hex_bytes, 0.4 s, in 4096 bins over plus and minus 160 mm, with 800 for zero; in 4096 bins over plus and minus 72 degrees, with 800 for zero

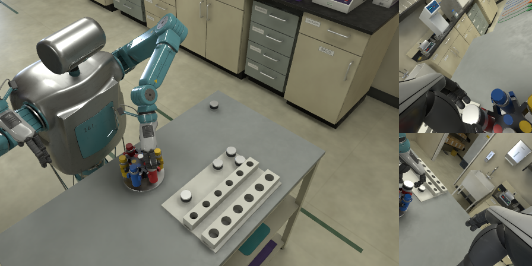R -464 694 626, 0 100 0, 82 0 -57, 96, tips 15 -12 123, 21 106 124, 4 106 125. L -167 866 747, 1 100 0, -22 0 97, 41, tips 16 -18 124, 21 -75 126, 4 -75 125. Base. Camera 1016, 0 70 71, 100 -1 0

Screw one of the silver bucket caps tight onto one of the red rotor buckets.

8008008008008008000008008008008008008008008008007F97F17F68087F32E4915800800800800800800800800800800800800
